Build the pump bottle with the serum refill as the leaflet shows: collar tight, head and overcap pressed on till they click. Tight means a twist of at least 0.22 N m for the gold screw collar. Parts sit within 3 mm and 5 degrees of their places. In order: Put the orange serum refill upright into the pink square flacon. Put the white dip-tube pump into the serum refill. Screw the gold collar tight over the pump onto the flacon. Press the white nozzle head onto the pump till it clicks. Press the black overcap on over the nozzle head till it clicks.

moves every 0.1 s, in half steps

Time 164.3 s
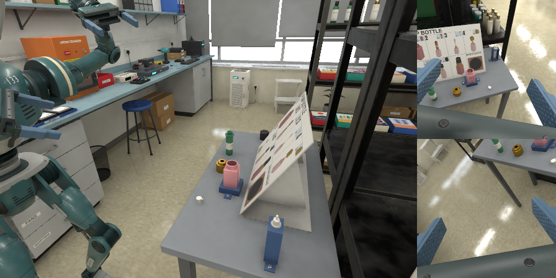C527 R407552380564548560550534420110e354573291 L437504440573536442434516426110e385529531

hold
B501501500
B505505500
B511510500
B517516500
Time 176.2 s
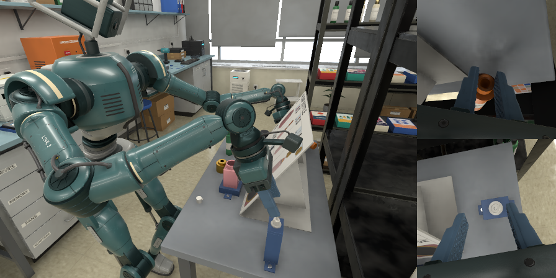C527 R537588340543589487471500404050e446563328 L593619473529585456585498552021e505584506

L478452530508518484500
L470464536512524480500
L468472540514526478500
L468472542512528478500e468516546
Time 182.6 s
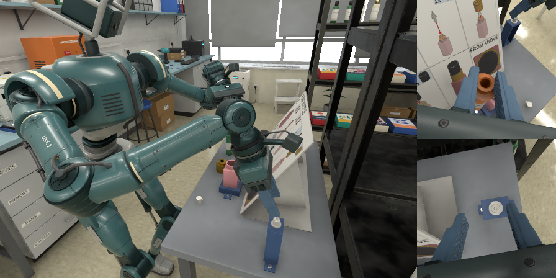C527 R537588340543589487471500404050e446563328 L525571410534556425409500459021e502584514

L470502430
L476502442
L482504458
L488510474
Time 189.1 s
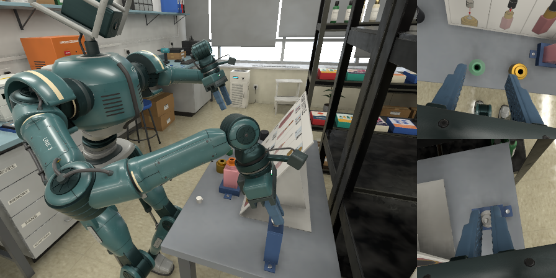C527 R539592337543589487471500404013e446565328 L519574453539590483459500409051e504560528

R500414500
R502402500
R500408504
R490428522500496500500
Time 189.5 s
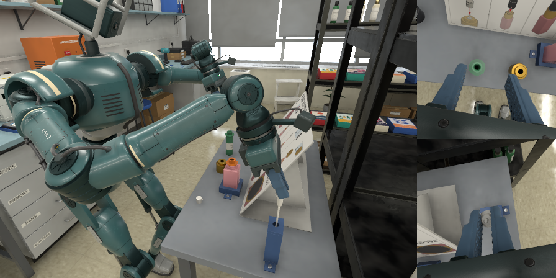C527 R539574337543589487471500404013e449555329 L519574453539590483459500409051e504560528

R480452546500490500500
R470474572500484500500
R463484590500480500500
R457492600500480500500
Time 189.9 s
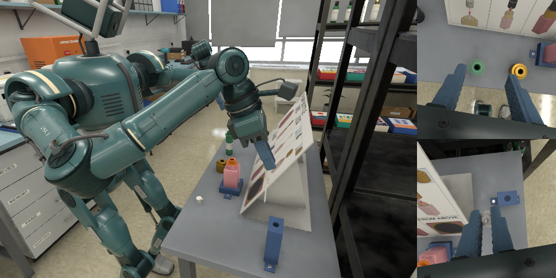C527 R533567351544589491481500402013e449554329 L519574453539590483459500409051e504560528

R455492602502478500500
R457492600502478500500
R457492602502478500500e512492512
R457494602500480502500e516486516
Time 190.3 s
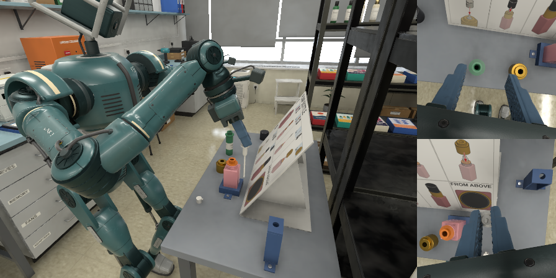C527 R524565372545589498497500400013e451554330 L519574453539590483459500409051e504560529

R457492600500480502500e516474514
R463494588500480500500e514470512
R468494574502484500500
R476496552502488500500
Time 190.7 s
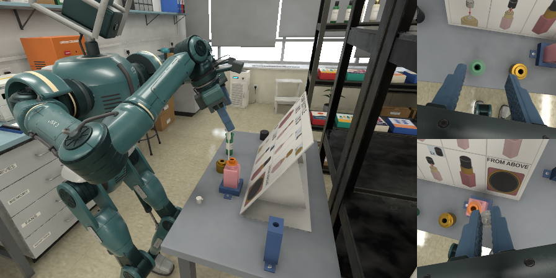C527 R516564391545589504510500400013e454549334 L519574453539590483459500409051e504561528

R484496534500492500500
R492498518
hold
hold
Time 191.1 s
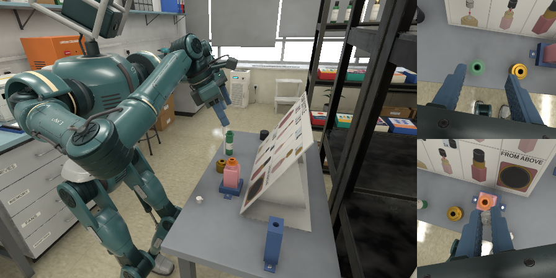C527 R514564396545589506513500401013e455549335 L519574453539590483459500409051e504560528

hold
hold
R516506508
R530512516
R534516520
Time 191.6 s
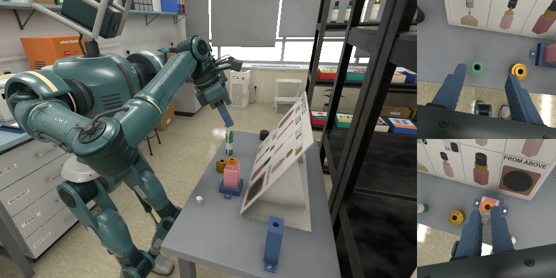C527 R518565398544589506513500401013e457549337 L519574453539590483459500409051e504560528

R528518516
R518520510
R508522504
R502520502
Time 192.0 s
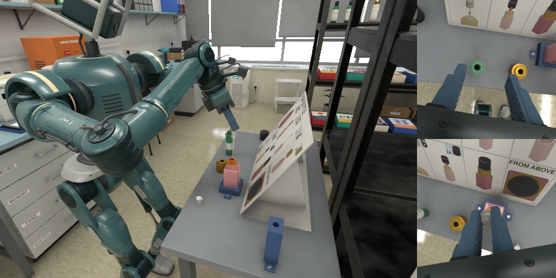C527 R521569399545589506513500401013e459551340 L519574453539590483459500409051e504560528

R500518500
R500512500
hold
hold
hold
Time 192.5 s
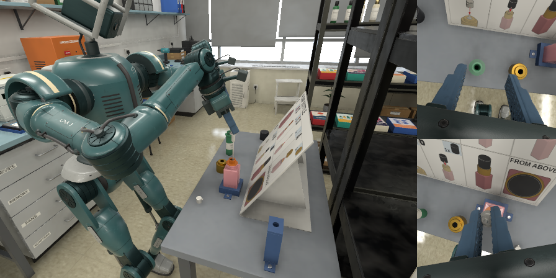C527 R521571399545589506513500401013e458552340 L519574453539590483459500409051e504560528

R500514500
R500532500
R500550500
R500556500
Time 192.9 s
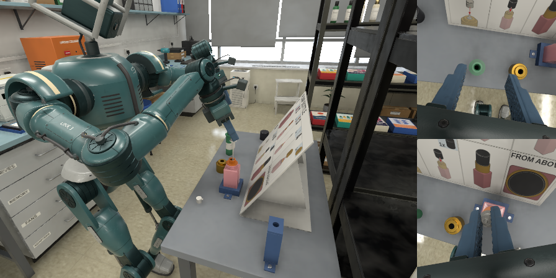C527 R521579399545589506513500401013e458555339 L519574453539590483459500409051e504560528

R500552500
R498544502
R500534500502500500500
R500532500
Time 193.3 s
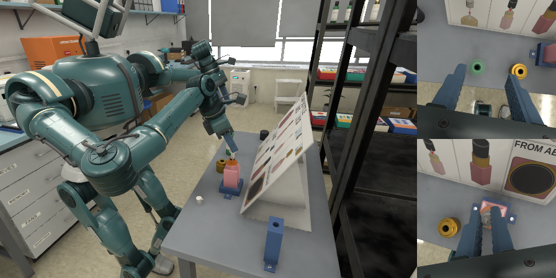C527 R521588399545589506513500401013e456561338 L519574453539590483459500409051e504560528

R500528500
R498528500
R500524500
R500520500
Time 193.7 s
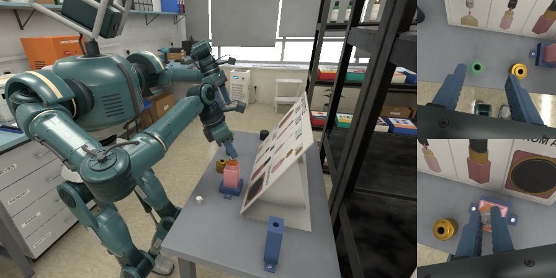C527 R521593399545589506513500401013e455564338 L519574453539590483459500409051e504560528

R500512500
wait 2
R500502500
R500504500
R500508500
R500500500
hold
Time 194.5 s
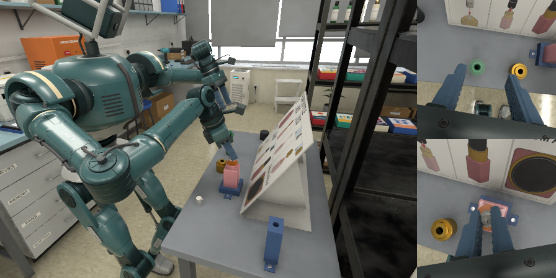C527 R521594399545589506513500401013e455565338 L519574453539590483459500409051e504560528

hold
hold
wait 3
R500500500500500500524
hold
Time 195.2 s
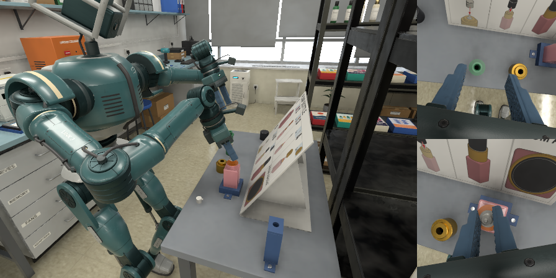C527 R521594399545589506513500401021e455564338 L519574453539590483459500409051e504560528

hold
hold
hold
hold
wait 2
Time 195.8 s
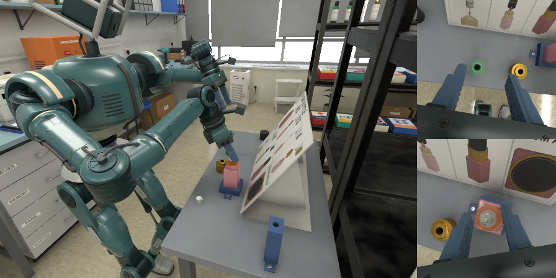C527 R521594399545589506513500401037e455564338 L519574453539590483459500409051e504560528

R500484500 L498514488502502504525e504496494
R498468498 L496530472504502508500e512492482
R492454488500504500500 L494550454506504514500e518486472
R482452472500508500514 L490566440510506520500e526484456
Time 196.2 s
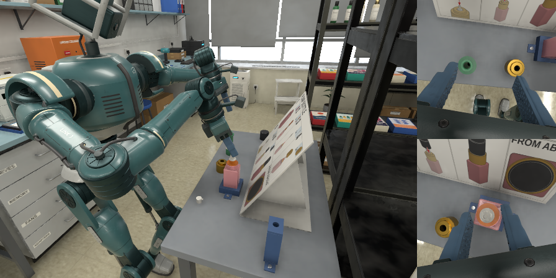C527 R520587398545589505511500401037e455562337 L518582447532594485457501410075e506559525

R464458448500514502500 L486576432512506524500e528486444
R450474428500518502500 L482582430512506526500e528502432
R444478418500522502500 L484586434512508526500e520526430
R441482418498522502500 L488590442512508526500e514538434
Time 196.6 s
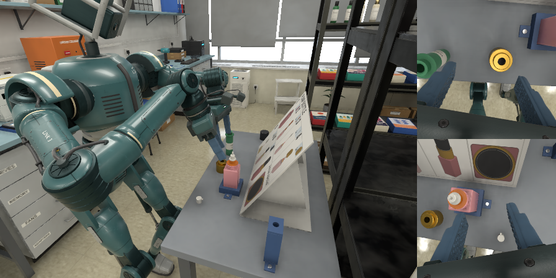C527 R509581383544590500498501400051e447559328 L514599433513599494452501412076e512560511

R442478418498522502500 L494580454510506522500e506536446
R441480418500524502500 L496572466508504518500
R442478418500524502500 L498552476506504512500
R444482424500520504500 L498534486504504508500
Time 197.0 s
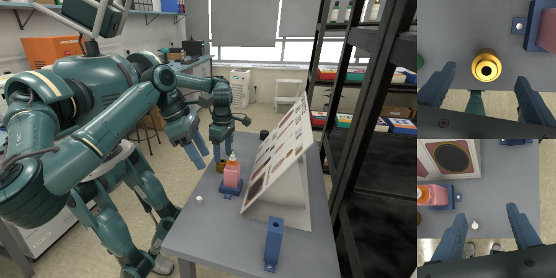C527 R497577367543590492482500402051e434557317 L513613426501600500449500414076e513566502

R452484432500518504500 L500516494
R462486444500516502500 L500506498
R472490460500512502500
R480494474498508502500
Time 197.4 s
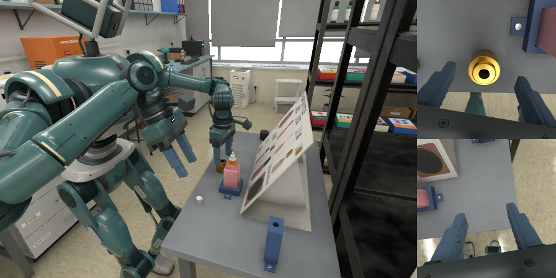C527 R489574356541591489472501404051e422555312 L513614426500600500449500414076e513568501

R490498488
hold
R500500500
hold
L500502500500500500489
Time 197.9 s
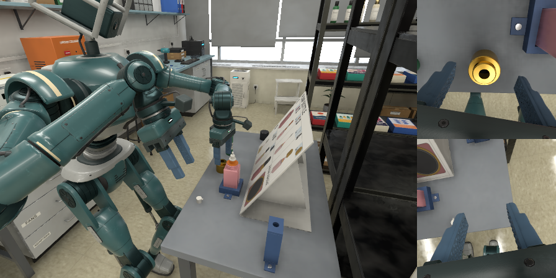C527 R488574355540591487471500404051e421555311 L513614426500600500449500414074e513568501

L500514502
L498528502
L496540504
L496540504
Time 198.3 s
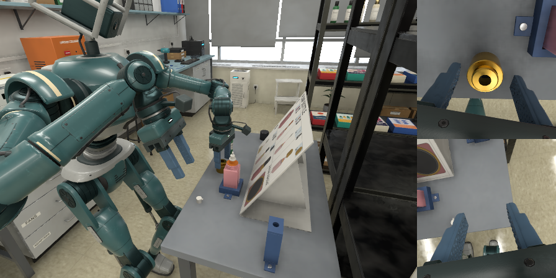C527 R488574355540591487471500404051e421555311 L512621426500600500449500414065e512570502

L498534502
L498524502
L498514502
L500504500
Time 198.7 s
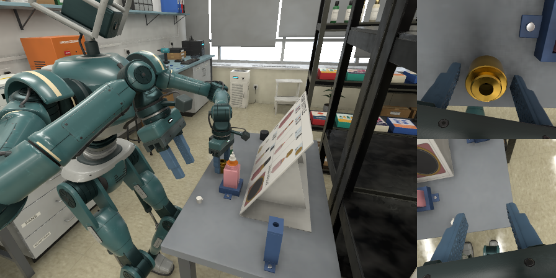C527 R488574355540591487471500404051e421555311 L512625427500600500449500414065e511572502

L500500500
L500498500500500500460
L500500500500500500460
L500500500500500500460
